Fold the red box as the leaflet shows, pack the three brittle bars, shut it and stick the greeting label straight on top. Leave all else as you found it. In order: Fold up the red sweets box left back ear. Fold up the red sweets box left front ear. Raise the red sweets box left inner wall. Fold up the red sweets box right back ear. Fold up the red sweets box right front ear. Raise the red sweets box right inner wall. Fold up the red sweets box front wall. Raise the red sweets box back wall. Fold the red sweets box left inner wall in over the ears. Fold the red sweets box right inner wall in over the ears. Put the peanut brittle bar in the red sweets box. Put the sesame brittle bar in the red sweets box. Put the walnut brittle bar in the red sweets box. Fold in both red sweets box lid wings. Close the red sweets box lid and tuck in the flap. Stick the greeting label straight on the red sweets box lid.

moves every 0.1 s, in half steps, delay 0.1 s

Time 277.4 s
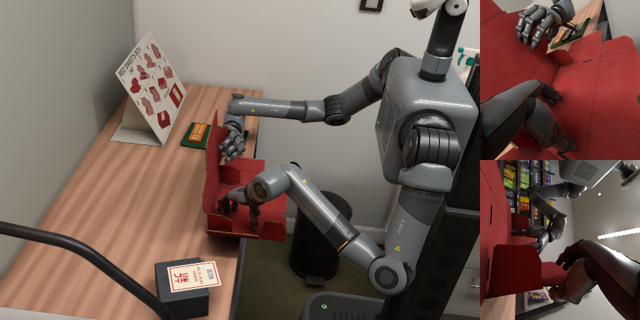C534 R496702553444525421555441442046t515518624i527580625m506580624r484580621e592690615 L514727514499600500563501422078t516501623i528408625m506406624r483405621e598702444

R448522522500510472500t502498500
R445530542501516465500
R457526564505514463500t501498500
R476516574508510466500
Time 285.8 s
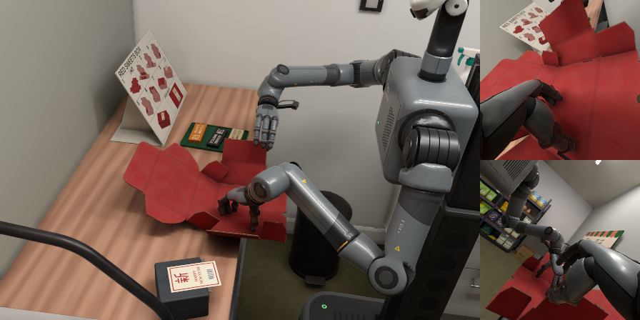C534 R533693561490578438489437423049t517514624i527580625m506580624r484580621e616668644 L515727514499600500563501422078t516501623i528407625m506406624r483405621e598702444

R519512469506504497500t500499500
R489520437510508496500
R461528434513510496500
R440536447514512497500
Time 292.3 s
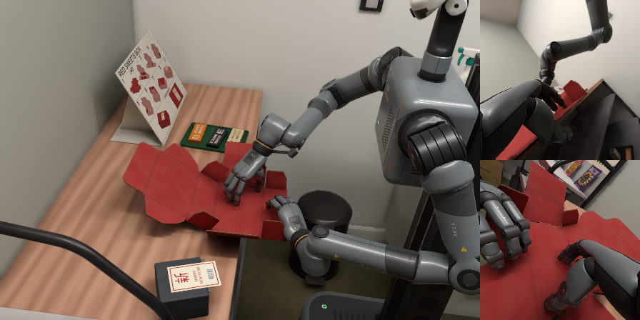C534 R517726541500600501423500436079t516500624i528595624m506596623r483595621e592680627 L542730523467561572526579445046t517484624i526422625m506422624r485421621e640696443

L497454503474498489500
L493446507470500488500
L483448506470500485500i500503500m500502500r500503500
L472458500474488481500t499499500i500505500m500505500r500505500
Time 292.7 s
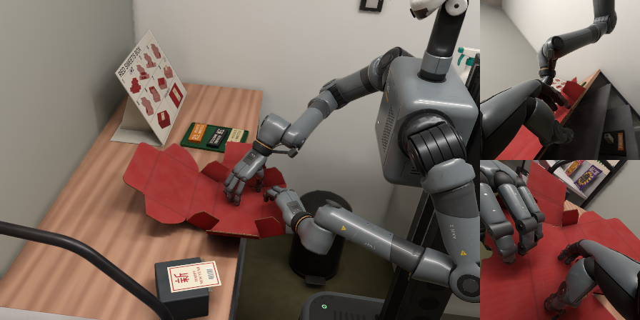C534 R518726541500600501423500437079t516501624i528595624m506596623r483595621e593680627 L542723523469573562532569435048t518487624i526422625m506422624r485421621e637693434

L462468496478476479500i499506500r500505500
L460478489483470480500i499506500m500505500r500505500
L463490486486470480500t498499500i499506500m500505500r500505500
L467498485484470479500i499506500m500505500r500506500
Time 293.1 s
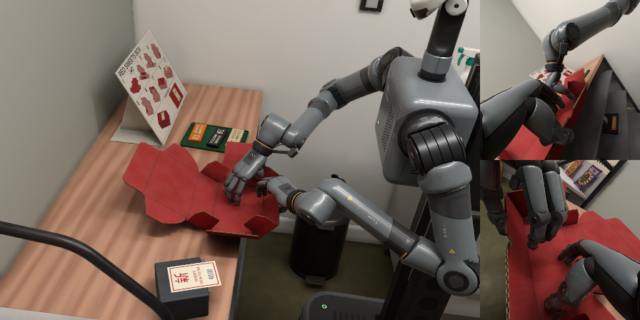C534 R518726541500600501423500437079t516501624i528595624m506597623r483595621e592680626 L535715522475587543551549430043t519488624i526429625m506427624r485427621e636699446

L469504484483470480500i499506499m500505500r500506500e477518539
L473508485483472480500i499506499m500505500r501506500e472514520
L477512486484472479500i500505500m500505500r501506500e465512508
L480512489484470479500m500505500r501506500e457512495
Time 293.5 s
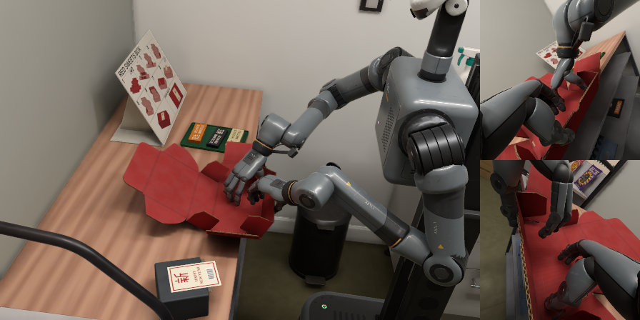C534 R518726541500600501423500437079t516501624i528595624m506597623r483595621e592680626 L530715518481594528573533439038t519489624i525436624m506434624r486434621e632703455

L481512490483472480500i500504500m500505500r501506500e455512498
L483512492484472479500i500505500m500505500r501506500e452510501
L486512495484472479500i500505500m500505500r501506500e449510506
L487514496484472479500i500505500m500505500r501506500e445508502
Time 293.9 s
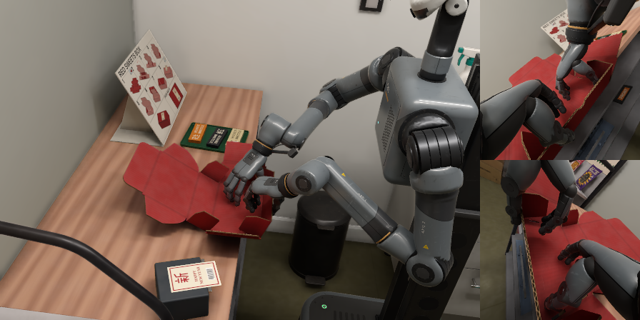C534 R518726541500600501423500437079t516501624i528595624m506597623r483595621e592680627 L527716516491599514588514455032t519490624i525441625m506440625r486442621e623705456

L489512497484472479500i500505500m500505500e442506505
L491512497484472479500t499497500i500505500m500505500r500503499e438504504
L491512497486472480500t500490499i500502499m500500499r500503499e441504509
L491510497490482485500t501478497i499507496m500502498e463502512
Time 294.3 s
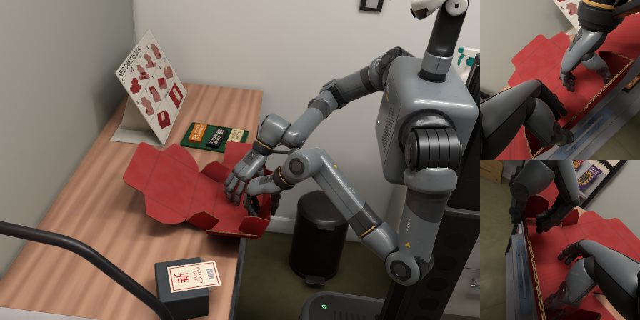C534 R518726541500600501423500437079t516501624i528595624m506597623r483595621e593680627 L526718515502600504596499473028t517491624i524446625m506445625r487448621e611706457

L494506500t503465492i499513493m500505496r500502500
Lt504459487i499517491m500509495
Lt504468489i499512494
Lt504470488i499517493m500509498r500502500
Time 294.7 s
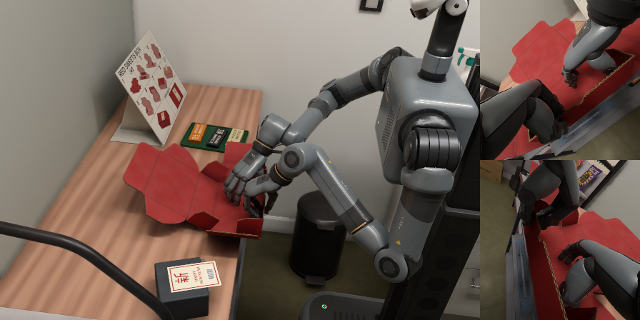C534 R518726541500600501423500437079t516501624i528595624m506597623r483595621e592680627 L526718514510600499598490484000t516470621i523456620m506452621r487450621e607706458

Lt505470488i498519491m500507499
R509532506 Lt505468487i498520489m500508499
R509508506 L496510501499502499500t505465485
R507478504
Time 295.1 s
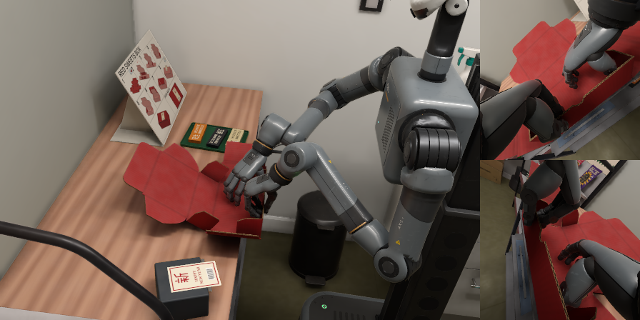C534 R518726541500600501423500437079t516501624i528595624m506597623r483595621e593680627 L526718514510600499598490484000t516471622i523457622m506457621r487452621e606706459

R493438496t501498499i500500501
R480406486500500497500t501496500i500503501m500501501r500502500
R490410490491508492500t500492499i501508500m500508500r499507500
R503426500481516485500t500489498i501508499m500512500r499508500
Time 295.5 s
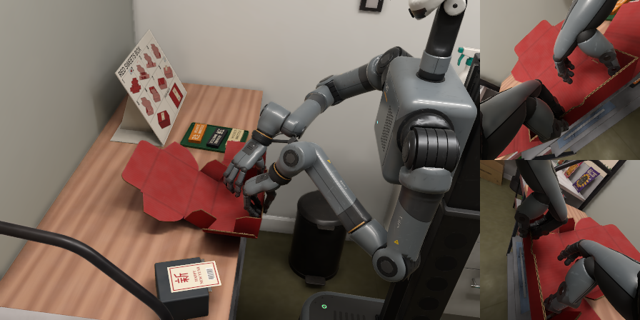C534 R517714541502600501423502437081t517498623i528596625m506595624r483596621e588677627 L525718514509600499598491484000t516471622i523457622m506458622r487452621e606707459

R509436511477520481500i501507498r499507500 L504508499498502493500
R509440517477520481500r500505500 L504508499498502490500
R503448525477520481500t500498500 L504506499498502490500t506465484m500507496e487500499
R498456534477522481500 L504506499498502490500e480498492
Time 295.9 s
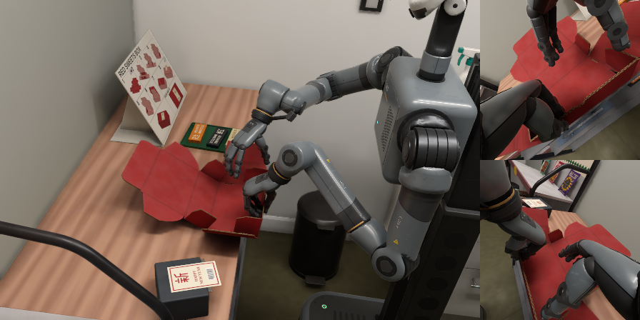C534 R518698542514598484415504448096t517488622i529605624m506607624r482605621e588674630 L526718514512599499598488484000t516471622i523457622m506457622r487452621e605706459

R495466543477522481500 L504504499498502487500e477496492
R492474548476520479500 L504502499498502487500
R488480550476520479500 Le487498496
R485482550477522481500
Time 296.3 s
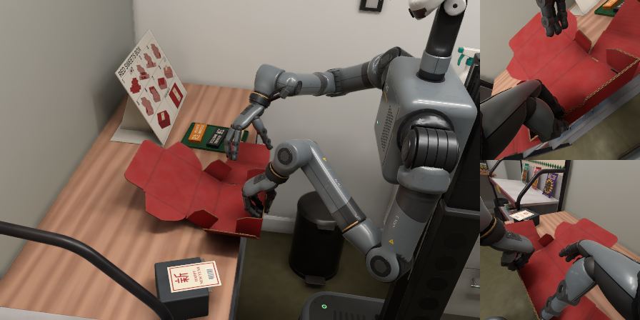C534 R518690550524590464408508461096t517487622i529606623m506607624r482607621e594673634 L527718514519598498597481483000t516471622i523457622m506457622r487452621e601706458

R485482550477522481500 L501502499
R484484551477522481500
R480488550477520481500
R474492550477520481500
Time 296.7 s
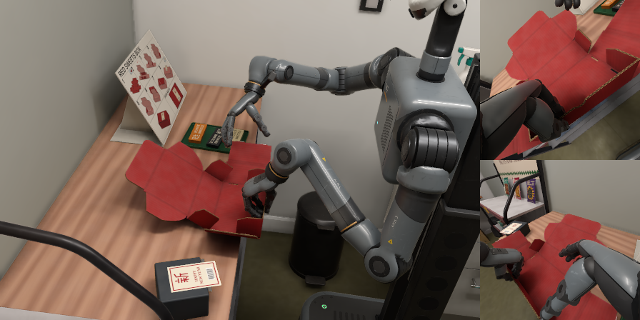C534 R515686560529578444405517474096t517487622i529606623m506607624r482607621e600673637 L527718514519598498597480483000t516471622i523457622m506457622r487452621e601706457

R470498549477522481500
R467504546477522481500
R464508543479520482500
R460510542479520482500
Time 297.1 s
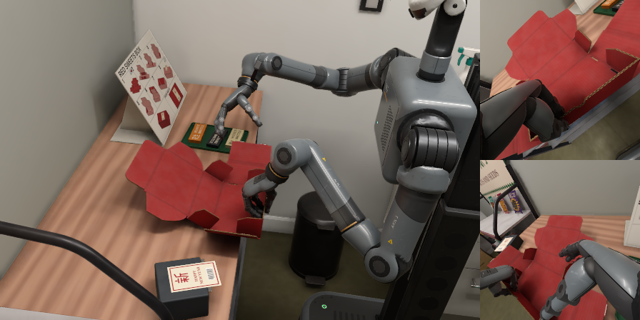C534 R509684570529562427405527486096t517487622i529606623m506607624r482607621e602674637 L527718514520598497597480483000t516471622i523457622m506457622r487452621e601706457

R460510542477522481500
R460512542477522481500 Lt506465485m500508495
R458514543477522481500
R457516542477522481500
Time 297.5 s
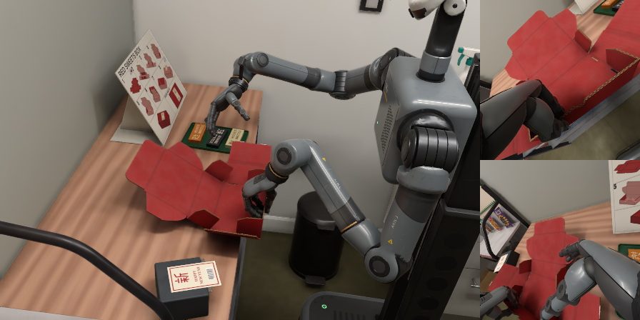C534 R500686579524543413408539495096t517487622i529606623m506607624r482607621e599675635 L527718514520598497597480483000t516471622i523457622m506457622r487452621e601706457

R457522536477522481500
R458530529479520482500
R462540516479520482500
R466544506477522481500
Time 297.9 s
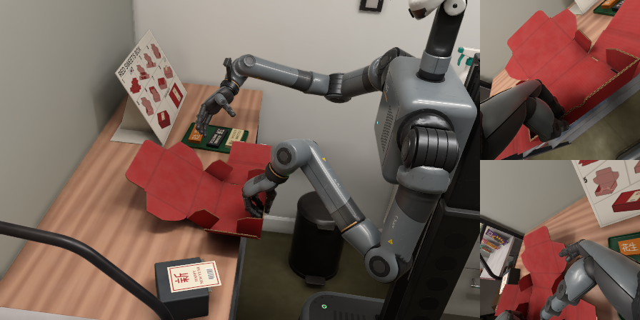C534 R491689586515526405414551500096t517487622i529606623m506607624r482607621e595677631 L527718514520598497597480483000t516471623i523457622m506457622r487452621e601706457

R467548499477522481500
R472548495480522481500
R483532495487514487500
hold
